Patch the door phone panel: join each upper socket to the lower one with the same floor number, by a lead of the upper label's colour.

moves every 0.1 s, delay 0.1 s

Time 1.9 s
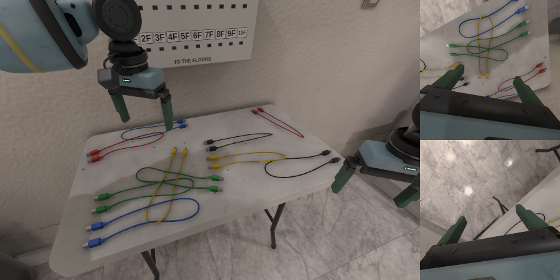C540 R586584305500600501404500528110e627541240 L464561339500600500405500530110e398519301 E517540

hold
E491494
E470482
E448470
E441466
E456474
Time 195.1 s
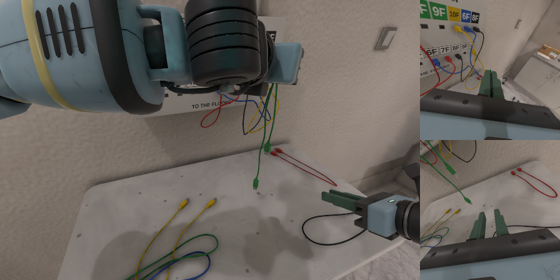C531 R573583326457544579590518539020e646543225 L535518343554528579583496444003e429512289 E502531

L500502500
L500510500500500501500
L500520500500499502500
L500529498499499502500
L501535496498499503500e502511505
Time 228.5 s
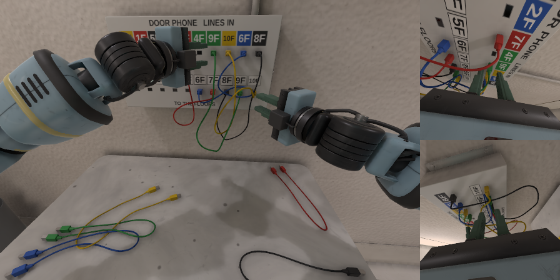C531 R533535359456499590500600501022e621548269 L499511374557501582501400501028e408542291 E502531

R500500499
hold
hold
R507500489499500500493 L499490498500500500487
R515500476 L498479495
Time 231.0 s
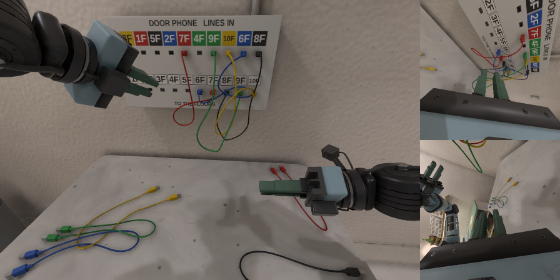C531 R526567314406524522532582547015e634531252 L471526341541549577566426513015e383527273 E502531

R491515490507487496500 L487521489497501511500
R493512492505490497500 L490517491498501509500
R496506496503494499500 L496509495
L498503499499500501500
R500500500 L500500500
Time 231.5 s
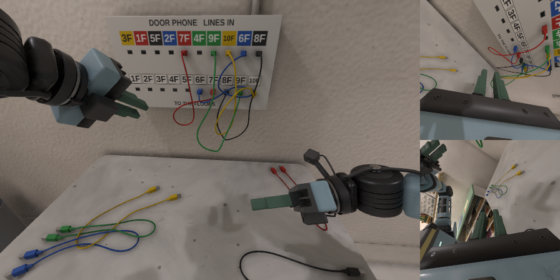C531 R523574309404528507526575561015e630532258 L466534337535558574576437514015e379528270 E502531

hold
hold
B500502499
B499506496
B498510493
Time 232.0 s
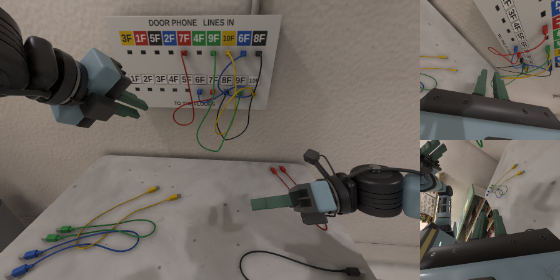C531 R523574309404528507526575561015e630532258 L466534337534558574576437514015e379528270 E502531

B498515490
B498519488
B497522485
B497525483
B496529481
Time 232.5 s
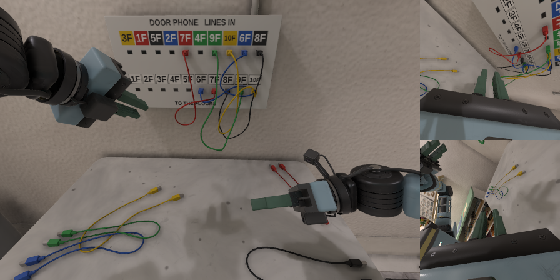C531 R523574309404528507526575560015e631532259 L466534337534558574576437514015e380528269 E502531

B496531479
B496534477
B496536476
B495537476
B495537476
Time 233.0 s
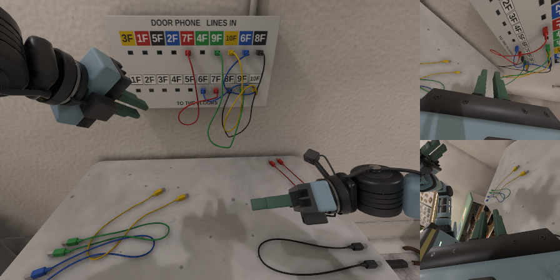C531 R523574309404528507526575560015e631532259 L466534337534558574576437514015e380528269 E502531

B496538475
B496537475
B496537475
B496536476
B495534477
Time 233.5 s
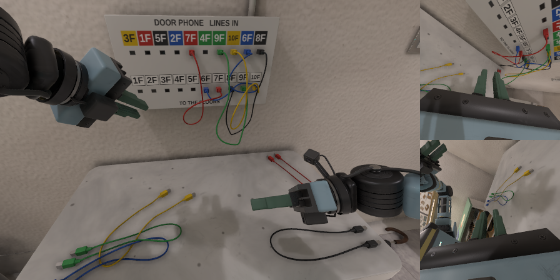C531 R523574309404528507526575561015e631532259 L466534337534558574576437514015e380528269 E502531

B496531479
B496530480
B497527482
B497523485
B497519487
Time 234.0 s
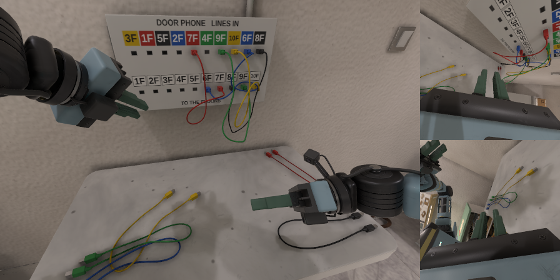C531 R523574310404528507526575561015e631532259 L466534337535558574576437514015e380528270 E502531

B498516489
B499512492
B499508495
hold
hold
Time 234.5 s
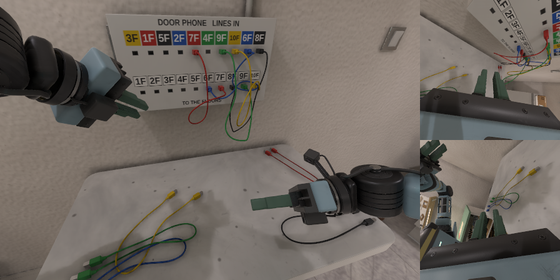C531 R523574309404528507526575560015e630532258 L466534337535558574576437514015e379528270 E502531

hold
hold
hold
hold
hold
R495502500502497498500 L499506497499500503500
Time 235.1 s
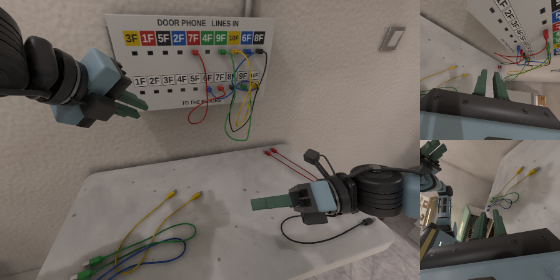C531 R523574309404528507526575561015e630532258 L466534337534558574576437514015e379528270 E502531

R490504500505494495500 L498514493498500505500
R485506501508491493500 L497520490498501508500
R483507501509489492500 L496524489497501510500
R483508501510488492500 L496526489496501510500
R484508501510487492500 L496526489496501510500
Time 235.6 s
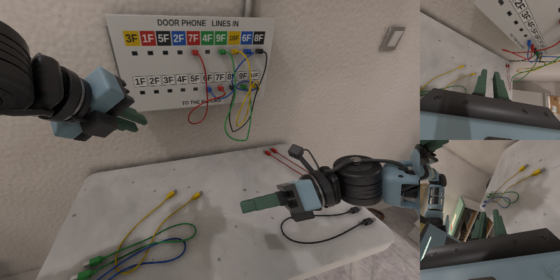C531 R517576310407537498524566571015e623529265 L465542333528564571583446515015e379529270 E502531

R485508501510487492500 L495526489496502510500e498501499
R485508501510487492500 L494526489496503509500e498501498
R486508501509488492500 L493526490496503509500
R487507502509487493500 L493528491495503509500
R489508502510487493500 L492528492495503509500
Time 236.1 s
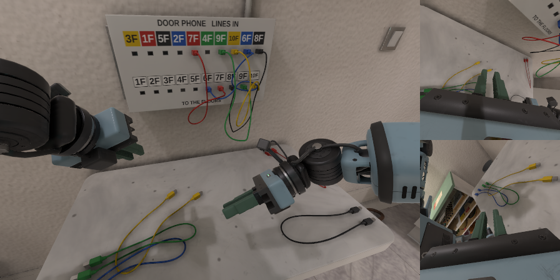C531 R509580310415550485515550586015e610523274 L462555327520572566591462515015e378531270 E502531

R489508503510487493500 L491527493495504509500
R489507503510486493500e474491511 L490527493495504508500
R489507502509486494500e474492510 L489527494494505508500
R489507503509487494500 L489526495494506507500
R489507503509486495500 L489525495495506507500e495504495
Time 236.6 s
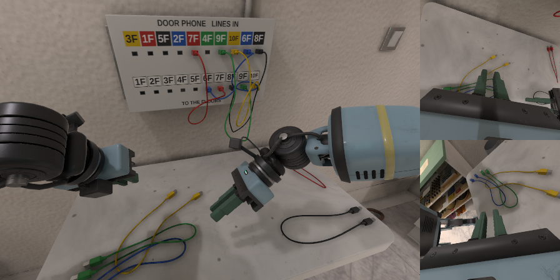C531 R503585312429565475495531595015e597520280 L457572323511582557598480510015e377535270 E502531

R488507503510486495500 L488524494495506507500
R489507504510486495500 L488523494494506506500
R488506504509486496500 L488522494494506505500
R488506505509485496500 L487521495494507505500
R487506505509485496500 L487523496494507505500
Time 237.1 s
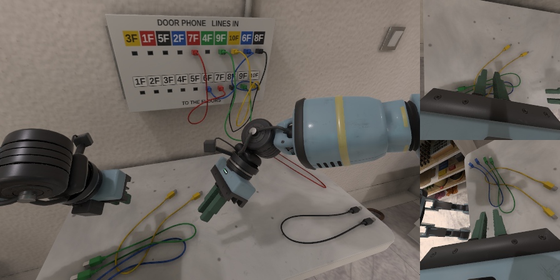C531 R497588314441576471474516595015e584519285 L451583320507588548600492501015e374539267 E502531

R487507506509485497500 L488526496494507504500
R487513506509485497500 L490528496496505503500
R488519506509486497500 L493529497497504503500
R491524504507489498500e480511505 L497526499e501507501
R494526503504493499500e485512504 L499520500
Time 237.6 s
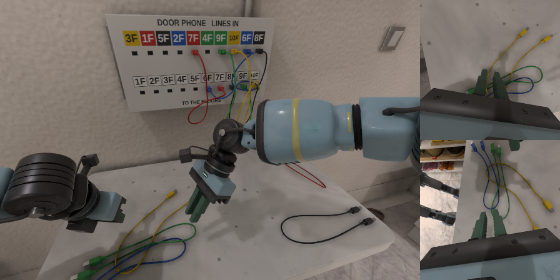C531 R490595317457585470446502584015e570523288 L444599318505592538599499489015e372544264 E502531

R497522502 L499514499
R499514501501499500500 L499508499499500500500
R500507500 L500503500
hold
hold
